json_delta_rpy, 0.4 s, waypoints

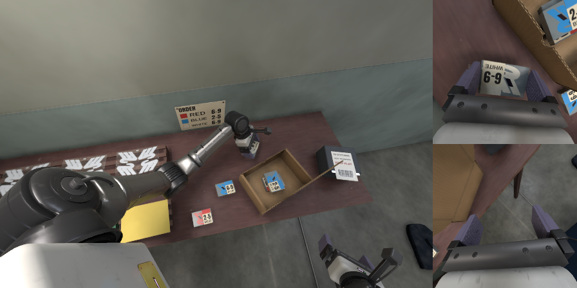R 456 -195 195, 64 22 -74, 33 -94 0, 94. L 566 235 62, 24 -45 -86, -88 -47 0, 84. Base. Camera 202 50 778, 31 37 -88, 77 -64 0

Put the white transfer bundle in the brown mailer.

{"right": {"position": {"x": 0.6, "y": -0.2, "z": -0.2}, "rotation": {"roll": -0.1, "pitch": 0.0, "yaw": 0.1}}, "left": {"position": {"x": -8.0, "y": -58.0, "z": 54.5}, "rotation": {"roll": -0.2, "pitch": 0.3, "yaw": 17.0}, "grip": 0.81}, "base": {"forward": 0.0, "left": 0.1, "turn_left": 0.0}}
